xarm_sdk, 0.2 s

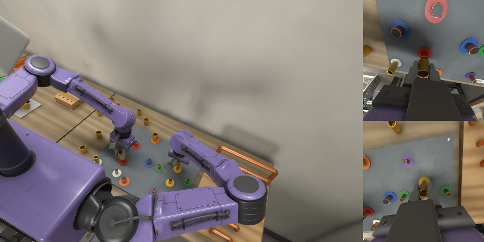R 452 -263 932, 18 0 -98, 0 -100 0, 21. L 361 -11 935, -21 1 -98, -1 -100 -1, 28. Base. Camera -39 -369 1741, 66 18 -73, 40 -91 14
right.set_servo_cartesian([452.2, -263.2, 932.5, -179.8, -10.1, 0.1])
right.set_gripper_position(192)
left.set_servo_cartesian([361.1, -10.8, 934.6, -179.6, 12.0, -0.2])
left.set_gripper_position(258)
base.move(0.0, 0.0, 0.0)

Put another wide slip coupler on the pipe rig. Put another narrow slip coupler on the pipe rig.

right.set_servo_cartesian([450.7, -263.9, 932.9, -180.1, -9.9, 0.1])
right.set_gripper_position(0)
left.set_servo_cartesian([362.8, -10.8, 933.5, -179.8, 11.8, -0.2])
left.set_gripper_position(0)
